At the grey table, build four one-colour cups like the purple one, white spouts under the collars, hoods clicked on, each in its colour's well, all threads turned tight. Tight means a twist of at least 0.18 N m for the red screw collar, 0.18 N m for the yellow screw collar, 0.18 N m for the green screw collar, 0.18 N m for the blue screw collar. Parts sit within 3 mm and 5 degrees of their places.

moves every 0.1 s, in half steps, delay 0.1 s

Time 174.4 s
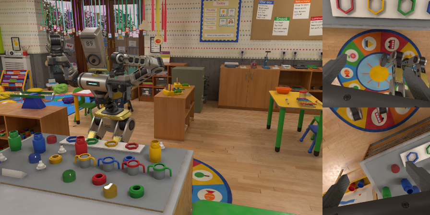C515 R348555622500600500590500456110e319514686 L441578595500600500410500544110e491537644

hold
R500496500 L500496500
R500486500e500486500 L500484500e500484500
R500472500e500468500 L500470500e500470500
R500458500e500460500 L500458500e500460500
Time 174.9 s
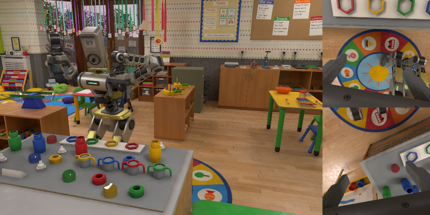C515 R348553622500600500590500456110e319513686 L441575594500600500410500544110e491536644

R500450500e502460498 L500450500e498456502
R500454500e502460498 L500454500e498456502
R500458500e502460500 L500458500e500458500
R500460500e500460500 L500460500e500460500
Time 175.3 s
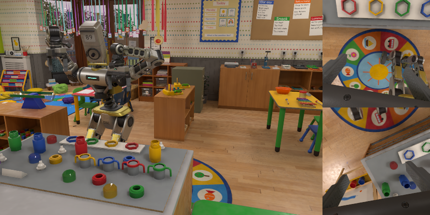C515 R348543622500600500590500456110e319504686 L441565595500600500410500544110e491526644

R500462500e498460500 L500462500e500462500
R500460500e500460500 L500462500e500460500
R500460500e500460500 L500462500e500460500
R500460500e500460500 L500460500e500460500
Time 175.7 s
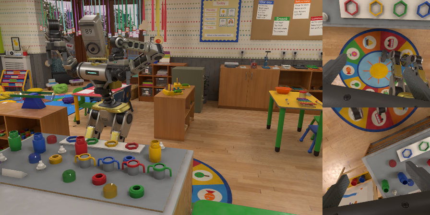C515 R348533622500600500590500456110e319495686 L441556595500600500410500544110e491517644

R500462500e498460500 L500462500e500462500
R500468500e498460502 L500466500e502464498
R500478500e496464501 L500478500e504472499
hold
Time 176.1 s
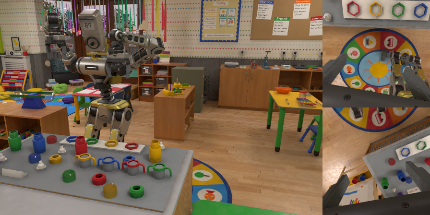C515 R348526622500600500590500456110e319486686 L440548595500600500410500544110e491509644

hold
hold
hold
hold
hold
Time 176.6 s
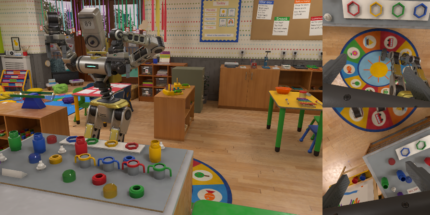C515 R348525622500600500590500456110e319484686 L441548595500600500410500544110e491507644

B500500504
B500500512
B500500520
B500500527
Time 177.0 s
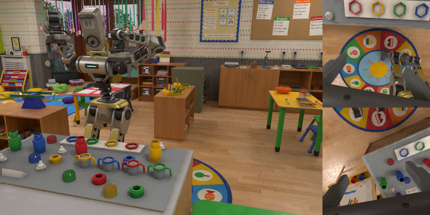C515 R351525621500600500591500458110e319484685 L443548596500600500409500542110e492507645

L502500500 B500500533
B500500540
R502500500 B500500547
B500500553
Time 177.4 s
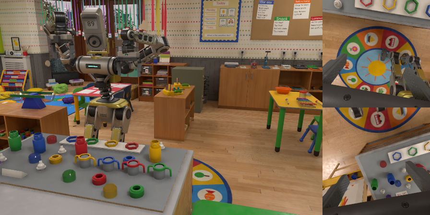C515 R361525617500600500595500468110e322484678 L456548602500600500405500532110e499507656

B500500559
B500500564
L502500502 B500500568
B500500572
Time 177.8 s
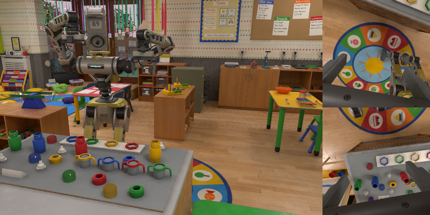C515 R380525613500600500599500486110e330484666 L476548616500600500401500514110e507507676

R502500500 B500500575
B500500578
B500500580
B500500581
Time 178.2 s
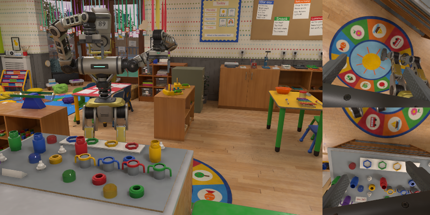C515 R404525613500600500599500510110e343484653 L496548639500600500401500490110e513508704

B500500581
B500500581
B500500580
B500500579
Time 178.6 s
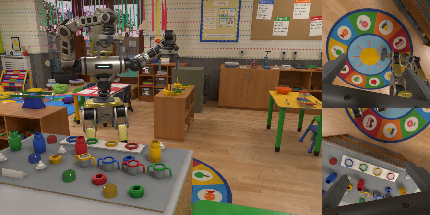C515 R429525619500600500594500535110e359484643 L511548668500600500406500465110e511508735

B500500577
B500500574
B500500570
B500500565
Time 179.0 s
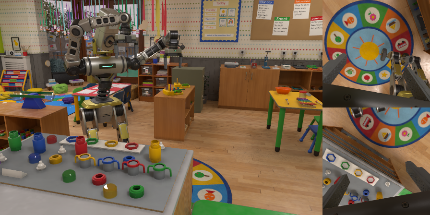C515 R449525630500600500583500556110e377484637 L519548697500600500417500444110e503508762

B500500560
B500500555
B500500550
R498500498 L500498498 B500500544
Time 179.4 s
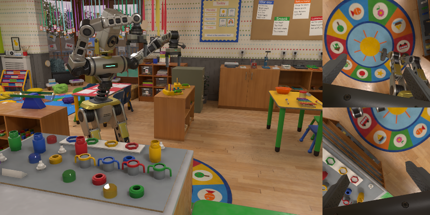C515 R463525642500600500572500570110e391484636 L519548720500600500428500430110e491508783

B500500537
B500500529
B500500522
B500500515
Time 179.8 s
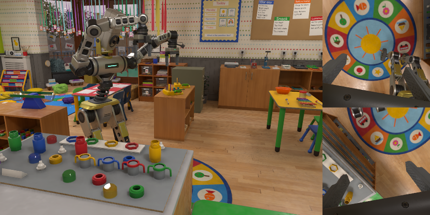C515 R470525650500600500564500577110e400484636 L518548734500600500436500423110e482507794

L500500498 B500500508
B503500502
B510500499
R500500498 B520500499
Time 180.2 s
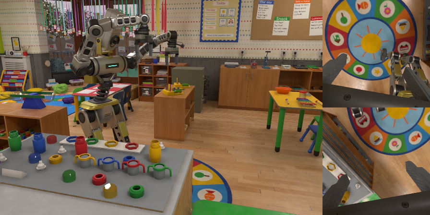C515 R472525651500600500562500578110e403484636 L518547736500600500438500422110e480507796

B530500500
B539500501
B547500501
B554500500
